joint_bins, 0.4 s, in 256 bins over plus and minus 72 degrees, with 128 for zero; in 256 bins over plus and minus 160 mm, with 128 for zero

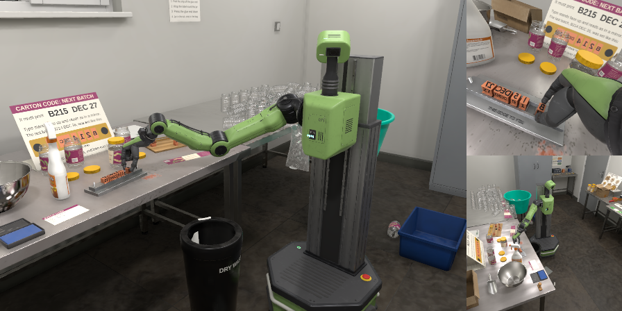R joints 52 36 65 -87 61, 642 -549 46, 30 5 -95, 20 -98 1, 12, tips 16 28 125, 15 66 126, 7 44 67, -10 42 59. Torso joints 465. Base. Camera 1423 779 614, -68 -65 -33, -69 73 -1

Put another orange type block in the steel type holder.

131 128 129 125 126 31 127 128 128 128 128 128 128 128 132 128 127 131 128 128 128 128
